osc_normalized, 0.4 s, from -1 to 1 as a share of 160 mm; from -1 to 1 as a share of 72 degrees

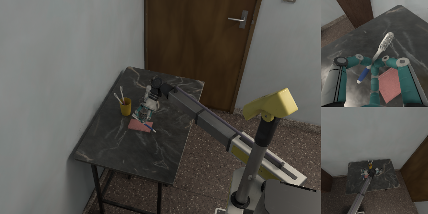R 329 781 114, -70 25 -67, 67 53 -51, 4, tips 0 -16 133, 7 4 132, -5 4 133. Camera -920 336 1533, 69 18 -70, 28 -96 3

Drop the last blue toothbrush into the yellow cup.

[0.270, 0.301, 0.366, 0.316, 0.081, -0.025, 1.00, 0.000, 0.000, -0.006, 0.000, 0.000, 0.000, 0.000, 0.000, 0.000]
